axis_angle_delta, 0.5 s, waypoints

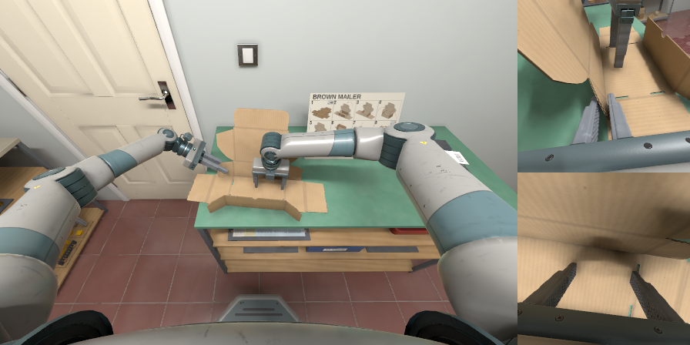R 603 -44 16, 14 -1 -99, -10 -100 0, 100. L 671 149 48, -8 -82 -56, -100 9 1, 17. Base. Head 0 50. Camera 132 2 666, 64 0 -77, 0 -100 0

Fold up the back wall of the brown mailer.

right position: 0.0 -0.1 -1.0; rotation: -0.12 -0.77 0.62 0.2; gripper: 10.0
left position: -0.8 -5.4 -2.6; rotation: -0.37 0.47 -0.80 0.8; gripper: 1.3
base: 0.0 0.0 0.0
